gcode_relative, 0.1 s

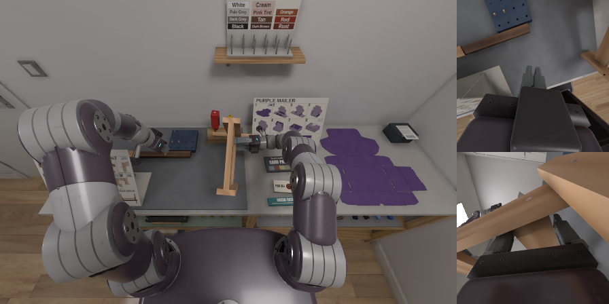R 551 -40 212, 1 99 -10, 27 -10 -96, 79. L 479 258 280, 33 -18 -93, -49 -87 -1, 6. Base. Head -1 53. Camera 19 -2 866, 60 -1 -80, -2 -100 0

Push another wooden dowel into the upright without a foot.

T1 G91 G1 X-2.6 Y-0.8 Z-6.8 A0.1 B2.5 C0.1 S70.1
T2 G91 G1 X0.0 Y0.0 Z0.0 A0.0 B0.0 C0.0 S0.4
